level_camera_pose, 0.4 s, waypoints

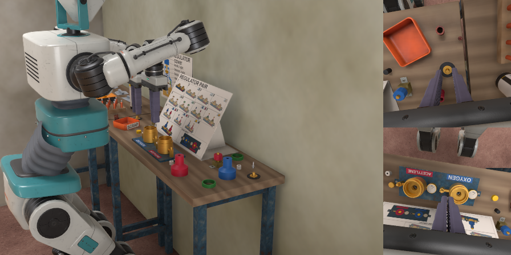R -135 525 1660, 0 100 -1, -48 1 88, 3. L -240 590 1986, 0 100 1, -48 0 88, 24. Base. Camera 629, 0 32 95, 100 0 0
R466631665500600499452501588003 L440647747500600501452500588024 B500500500

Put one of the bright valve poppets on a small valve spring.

R461638671500600500452500588000
